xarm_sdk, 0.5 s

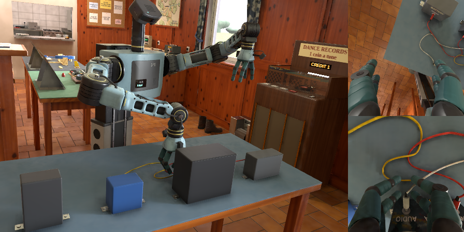R 469 -207 46, 0 0 -100, 40 92 0, 18, tips 19 -17 131, 19 17 131, -19 18 131, -19 -18 131. L 487 278 359, 0 0 -100, 0 -100 0, 112, tips 19 66 131, 19 -66 131, -19 -66 131, -19 66 131. Base. Camera 1073 -1051 571, -56 77 -29, 79 61 9
right.set_servo_cartesian([468.7, -206.8, 45.8, -179.8, -0.1, 156.2])
right.set_gripper_position(141)
right.move_thumb(18.6, -17.4, 131.2)
right.move_index(18.6, 17.3, 131.2)
right.move_middle(-18.6, 17.7, 131.2)
right.move_ring(-18.6, -17.9, 131.3)
left.set_servo_cartesian([486.6, 277.8, 359.0, 180.0, 0.1, 0.0])
left.set_gripper_position(850)
left.move_thumb(18.6, 66.1, 131.0)
left.move_index(18.6, -66.1, 131.0)
left.move_middle(-18.6, -66.1, 131.0)
left.move_ring(-18.6, 66.1, 131.0)
base.move(0.0, 0.0, 0.0)

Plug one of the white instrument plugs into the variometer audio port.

right.set_servo_cartesian([468.5, -206.7, 44.7, -179.7, -0.1, 156.2])
right.set_gripper_position(61)
right.move_thumb(18.6, -12.4, 131.2)
right.move_index(18.6, 12.3, 131.2)
right.move_middle(-18.6, 12.7, 131.2)
right.move_ring(-18.6, -11.9, 131.3)
left.set_servo_cartesian([486.7, 277.8, 358.9, 180.0, 0.1, 0.0])
base.move(-0.1, 0.1, 0.0)
